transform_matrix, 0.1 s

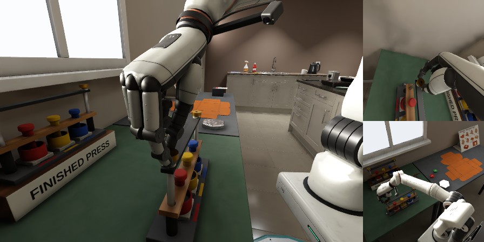R 541 191 198, 1 0 -100, 67 75 1, 1, tips 5 52 177, 36 85 178, 9 63 98, -14 59 88, -31 57 79. Base. Camera 509 453 337, 4 -94 -33, -100 -4 0
matrix: -0.745 0.667 0.007 0.541 0.667 0.745 0.000 0.191 -0.005 0.005 -1.000 0.198; gripper: 0.001; thumb: 0.005 0.052 0.177; index: 0.036 0.085 0.178; middle: 0.009 0.063 0.098; ring: -0.014 0.059 0.088; little: -0.031 0.057 0.079
base: 0.000 0.000 0.000

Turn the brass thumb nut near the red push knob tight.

matrix: -0.745 0.667 0.007 0.541 0.667 0.745 -0.001 0.191 -0.006 0.004 -1.000 0.198; gripper: 0.000; thumb: 0.018 0.056 0.175; index: 0.028 0.080 0.175; middle: 0.009 0.063 0.097; ring: -0.014 0.059 0.087
